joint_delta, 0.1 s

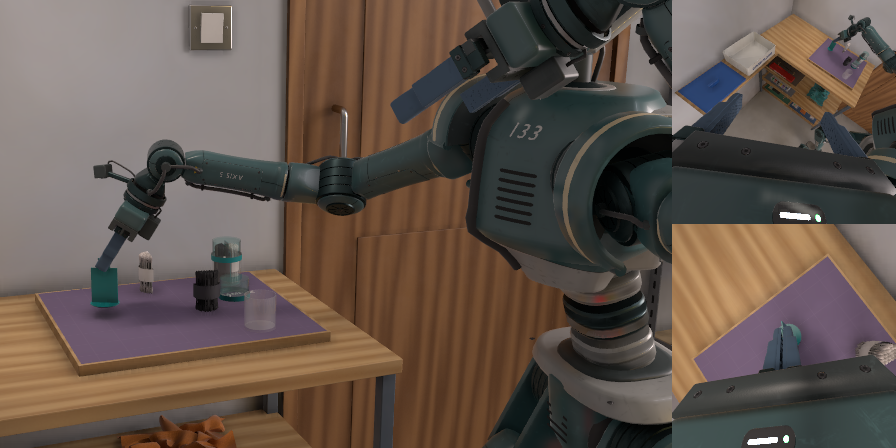R joints 48 49 -27 64 -131 70 9, 615 -518 111, 50 -11 -86, -22 -98 0, 1. L joints -12 88 67 105 -51 92 -17, 340 363 498, 53 -61 -59, -76 -65 -2, 110. Torso joints 399. Base. Camera 653 1216 608, -24 -94 -24, -97 24 3

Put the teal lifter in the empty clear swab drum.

R527513522539501566501499 B500500500
